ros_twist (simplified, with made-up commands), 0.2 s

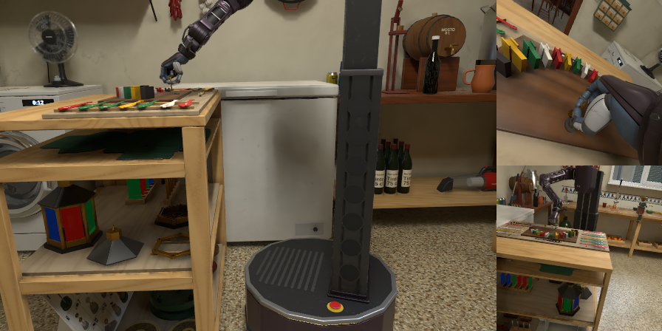R 534 -1 885, 2 16 -99, 99 10 4, 0, tips 15 29 90, 16 42 92, 6 38 54, -9 35 48, -18 35 44. Base. Camera -140 1135 944, 31 -91 -27, -95 -32 -2

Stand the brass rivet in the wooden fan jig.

twist: {linear: {x: -0.033, y: -0.032, z: -0.005}, angular: {x: -0.01, y: -0.08, z: 0.00}}
gripper: {position: 0.000}
thumb: {thumb_x: 0.000, thumb_y: 0.000, thumb_z: 0.000}
index: {index_x: 0.000, index_y: 0.000, index_z: 0.000}
middle: {middle_x: 0.000, middle_y: 0.000, middle_z: 0.000}
ring: {ring_x: 0.000, ring_y: 0.000, ring_z: 0.000}
little: {little_x: 0.000, little_y: 0.000, little_z: 0.000}
cmd_vel: {linear: {x: 0.000, y: 0.000}, angular: {z: 0.00}}
